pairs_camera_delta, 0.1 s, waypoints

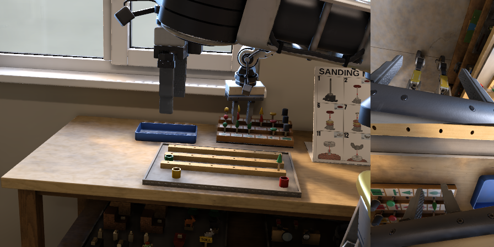R 175 -12 1507, -6 90 43, -99 1 -15, 34. L -20 -44 815, -4 96 28, 16 -27 95, 110. Base. Camera 502, 4 -96 -28

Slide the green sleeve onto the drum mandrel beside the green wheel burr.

R: position x=-29 y=+5 z=-24 rotation rx=-12.0 ry=-24.9 rz=-12.8 | L: position x=-1 y=+1 z=+0 | base forward=+0 left=+0 turn_left=+0.0
